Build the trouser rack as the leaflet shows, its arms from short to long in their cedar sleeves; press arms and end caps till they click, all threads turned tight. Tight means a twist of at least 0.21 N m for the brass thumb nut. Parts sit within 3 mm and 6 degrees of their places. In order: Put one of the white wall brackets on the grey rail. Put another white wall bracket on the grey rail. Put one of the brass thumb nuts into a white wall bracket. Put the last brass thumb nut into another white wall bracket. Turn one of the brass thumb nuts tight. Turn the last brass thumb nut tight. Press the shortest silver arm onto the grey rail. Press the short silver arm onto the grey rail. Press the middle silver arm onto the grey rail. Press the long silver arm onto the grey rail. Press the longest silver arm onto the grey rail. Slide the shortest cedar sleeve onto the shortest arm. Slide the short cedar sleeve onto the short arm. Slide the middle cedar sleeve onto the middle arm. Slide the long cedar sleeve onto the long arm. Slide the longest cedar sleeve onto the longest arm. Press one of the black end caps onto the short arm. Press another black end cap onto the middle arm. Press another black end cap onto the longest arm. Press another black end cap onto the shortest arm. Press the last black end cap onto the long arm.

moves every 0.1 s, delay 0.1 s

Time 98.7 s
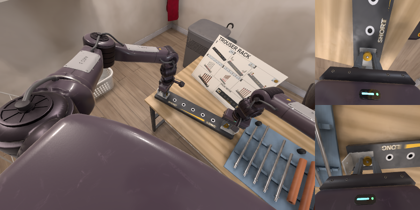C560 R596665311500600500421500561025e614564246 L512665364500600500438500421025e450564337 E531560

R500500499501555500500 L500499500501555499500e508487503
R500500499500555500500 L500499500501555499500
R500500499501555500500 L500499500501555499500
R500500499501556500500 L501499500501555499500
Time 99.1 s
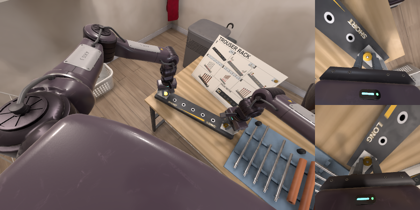C560 R596665311500600500493500600025e614569244 L512665364500600500400500493025e452559338 E531560

R500500499501555500500 L501499500501555499500
R500500499501555500500e499502501 L501499500500555499500
R500500499501555500500 L501499500500556499500
R500500499501555500500e499500502 L501499500500556499500
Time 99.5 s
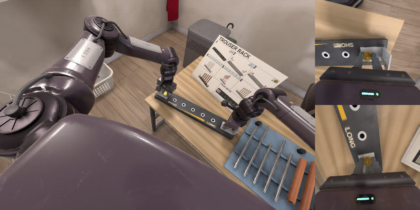C560 R596665311500600500578500563025e613573243 L512665364500600500437500577025e456552339 E531560

R500500499501555500500 L501499500500555499500e509493501
R500500499501555500500e499500502 L501499500500555499500e503499500
R500500499501555500500e499499502 L501499500500555499500e501502501
R500500499501555500500e499498503 L501499500500555499500e502500501
